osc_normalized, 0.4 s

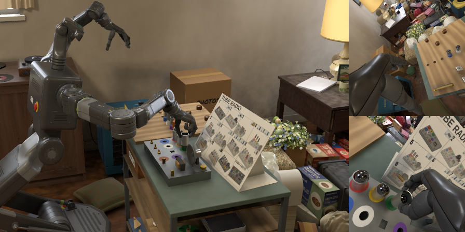R 520 -375 119, 0 1 -100, 99 -15 0, 26, tips 15 25 124, 24 66 125, 6 67 125, -10 43 56, -22 41 51. L 434 192 404, 0 0 -100, -100 0 0, 96, tips 15 12 123, 21 -106 124, 4 -106 125, -13 -107 122, -28 -104 102. Base. Camera -415 -1997 1006, 44 81 -39, 88 -47 1

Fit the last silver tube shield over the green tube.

[0.000, -0.001, -0.060, 0.000, 0.000, 0.000, 0.76, 0.000, 0.000, 0.000, 0.000, 0.000, 0.000, 0.000, 0.000, 0.000, 0.000, 0.000, 0.000, 0.000, 0.000, 0.000, 0.000, 0.000, 0.000, 0.000, 0.000, 0.000, -1.00, 0.000, 0.000, 0.000, 0.000, 0.000, 0.000, 0.000, 0.000, 0.000, 0.000, 0.000, 0.000, 0.000, 0.000, 0.000, 0.000, 0.000, 0.000]
